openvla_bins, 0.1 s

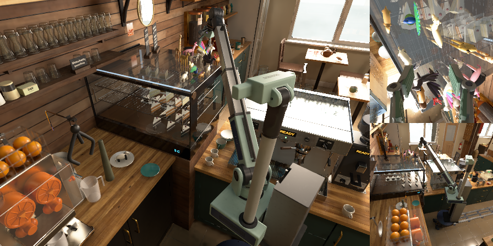R 123 -521 1576, -29 62 73, -72 -64 27, 57. Base. Camera 1204, 0 -83 -56

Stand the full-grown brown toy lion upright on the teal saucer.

143 119 139 128 129 128 153 128 128 128
